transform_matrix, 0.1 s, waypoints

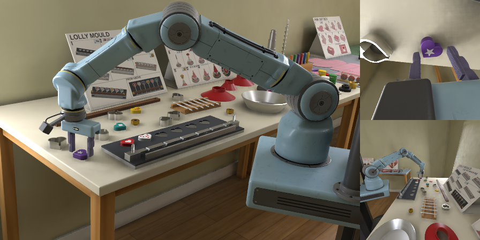R 681 168 805, 0 0 -100, -99 14 0, 50. Base. Camera 145 1149 1303, 22 -91 -34, -96 -26 7
matrix: -0.141 -0.990 -0.002 0.681 -0.990 0.141 0.000 0.168 0.000 0.002 -1.000 0.805; gripper: 0.050
base: 0.000 0.000 0.000

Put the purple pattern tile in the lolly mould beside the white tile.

matrix: -0.139 -0.990 0.002 0.680 -0.990 0.139 0.000 0.169 0.000 -0.002 -1.000 0.802
